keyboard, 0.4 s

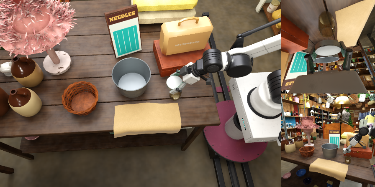R 151 920 513, -53 85 4, -9 0 -100, 76. Camera 1041, -1 89 45, 100 1 0

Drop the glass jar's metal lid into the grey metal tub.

> a88 r18 w28 e1 x14
